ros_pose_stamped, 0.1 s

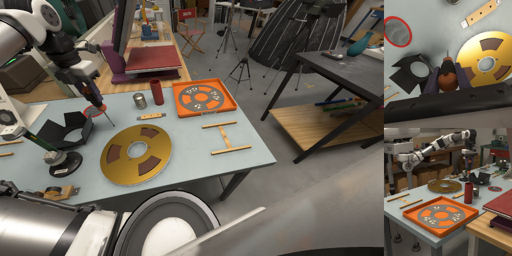R 726 163 177, 1 0 -100, -48 -88 0, 31. Base. Camera 242 -28 455, 61 -23 -76, -36 -93 0
pose: {position: {x: 0.7258, y: 0.1633, z: 0.1773}, orientation: {x: -0.969, y: 0.247, z: -0.003, w: 0.000}}
gripper: {position: 0.0314}
base: {forward: 0.0000, left: 0.0000, turn_left: 0.000}

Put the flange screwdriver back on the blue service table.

pose: {position: {x: 0.7339, y: 0.1676, z: 0.1653}, orientation: {x: -0.994, y: 0.106, z: -0.003, w: 0.001}}
gripper: {position: 0.0218}
base: {forward: -0.0001, left: -0.0001, turn_left: 0.000}
